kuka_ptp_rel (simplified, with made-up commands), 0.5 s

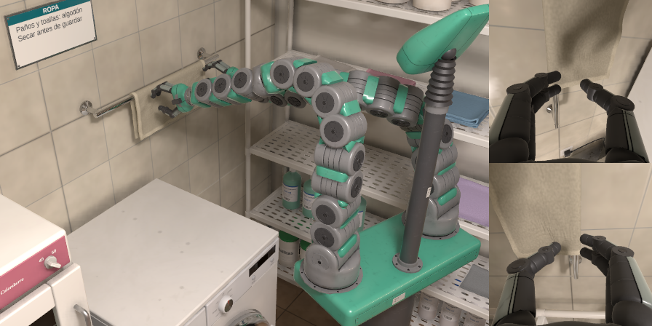R joints -8 8 -25 22 17 -7 29, 794 181 1218, 93 36 -5, 4 2 100, 28, tips 0 -23 145, 12 22 147, -12 22 146. L joints 20 1 -6 29 -24 -2 36, 701 424 1215, 87 33 -37, -34 -13 -93, 29, tips 0 24 145, 12 -22 146, -12 -22 146. Camera -899 1139 2051, 71 -46 -53, -55 -84 0

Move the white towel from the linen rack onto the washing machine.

R: PTP_REL {A1 -15.58, A2 -3.43, A3 15.11, A4 2.01, A5 -21.81, A6 8.28, A7 -4.26}
R: GRIP(38.7)
R: SET_thumb({thumb_x 0.0, thumb_y -2.5, thumb_z 0.0})
R: SET_index({index_x 0.0, index_y 2.5, index_z 0.0})
R: SET_middle({middle_x 0.0, middle_y 2.1, middle_z 0.0})
L: PTP_REL {A1 -6.34, A2 -3.63, A3 7.50, A4 0.24, A5 -4.24, A6 8.10, A7 -6.28}
L: GRIP(39.4)
L: SET_thumb({thumb_x 0.0, thumb_y 2.1, thumb_z 0.0})
L: SET_index({index_x 0.0, index_y -2.5, index_z 0.0})
L: SET_middle({middle_x 0.0, middle_y -2.5, middle_z 0.0})
